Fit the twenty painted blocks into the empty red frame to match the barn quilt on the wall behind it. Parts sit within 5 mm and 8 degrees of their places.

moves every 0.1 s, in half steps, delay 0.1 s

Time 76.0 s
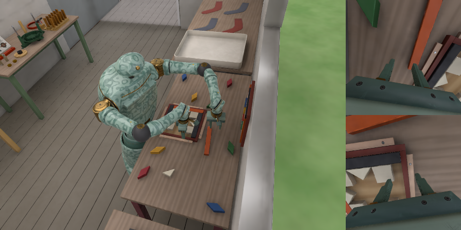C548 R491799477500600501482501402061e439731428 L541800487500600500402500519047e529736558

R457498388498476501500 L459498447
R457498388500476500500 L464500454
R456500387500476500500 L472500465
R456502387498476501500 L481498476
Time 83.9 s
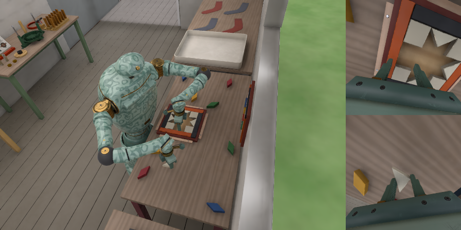C548 R470796425500600501555500416037e400737403 L487798495499600499518501598057e528742554

R514500582500430500500 L560498581502474499500
R512498583500428500500 L554498587502472499500
R511498582500430500500 L549500590502472499500
R512500583500430500500 L543500596502472499500
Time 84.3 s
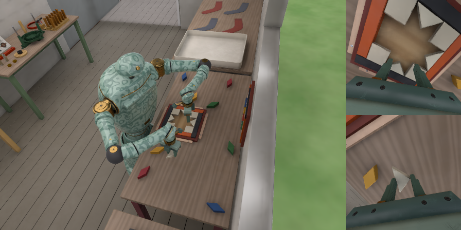C548 R474796443500600500590500457037e409739406 L500798513500600499498501600057e531741577

R514500582500428500500 L537500601501472502500
R515498584502428499500 L531498607501474502500
R514498582501428502500 L524498611502474499500
R514498582500428500500 L515500616502472499500
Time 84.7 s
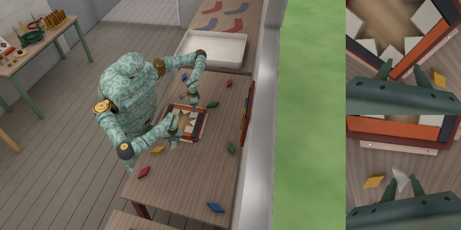C548 R477796461500600500599500510037e420742412 L509798536499600499478501597057e525741604

R514500582500430500500 L509500620502472499500
R512500583500430500500 L505500614503476501500
R514498582502428499500e549526552 L503500568501486502500
R511498561502444499500e536524541 L501500521
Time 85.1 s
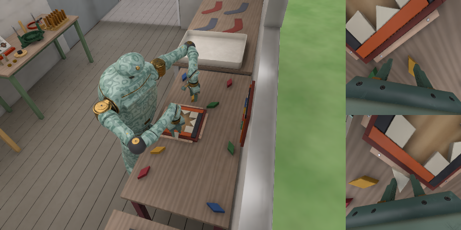C548 R480796479499600500579501561037e433745422 L511798560500600499459501591057e508739631

R505500527
R500500504502496499500
hold
hold
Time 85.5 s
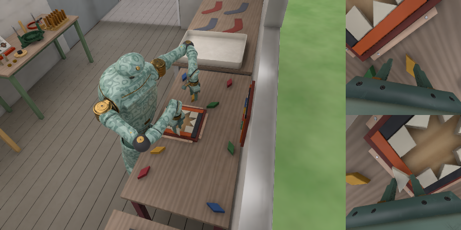C548 R481796485500600501567500574037e437748427 L511799561499600499459500591057e505739633

R500502507498494501500 L509498507500498500500
R503504517497486499500 L520498514
R505506532499474498500 L536500525500496500500
R507508543500462500500 L554500536502492499500
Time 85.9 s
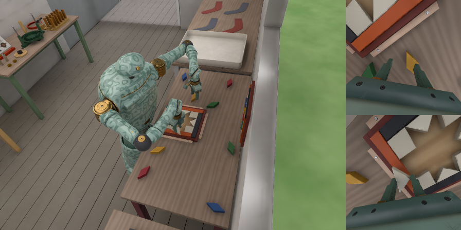C548 R482797489500600500558500581037e440749430 L516798564499600499457500590057e503738635

R507508547500460500500 L572500548502490499500
R507508543499464498500 L586500556500490500500
R505506532499474498500 L594498561499488498500
R503502521502482499500 L598498563501488497500
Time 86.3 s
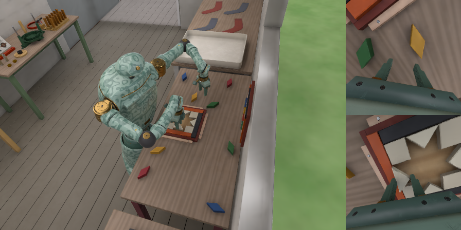C548 R483799497500600499536501593037e444752436 L531799573499600499451500587057e499738638

R500500512502490499500 L602500565502488499500
R499500505500496500500 L602500565502488499500
L602498565501488497500
L600498564501488497500
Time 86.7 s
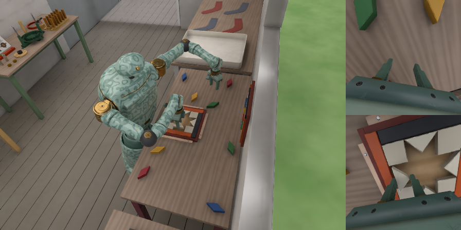C548 R484799500501600500530500595037e445753439 L557799589499600500442500582057e502738636

L593498559502488496500
L583498553502490496500
L569500545502492499500
L555500535502492499500
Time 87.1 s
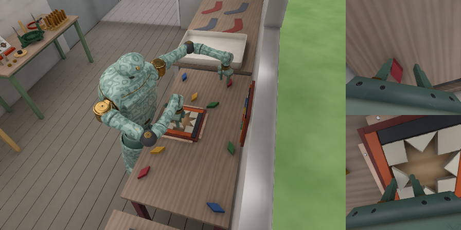C548 R484799500501600500530500595037e445753439 L575799601499600500436499577057e509739630

L539500523
L524502514501498497500e515496486
L513502506501498497500
L508500505
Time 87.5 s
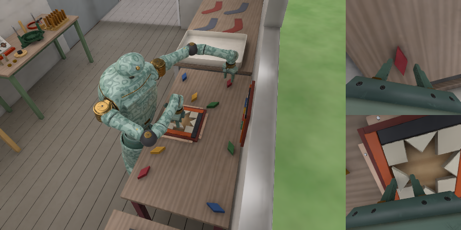C548 R484799499500600500530500595037e445753439 L581799605500600500434500575057e512739626

hold
hold
hold
hold
R501508502 L501516497
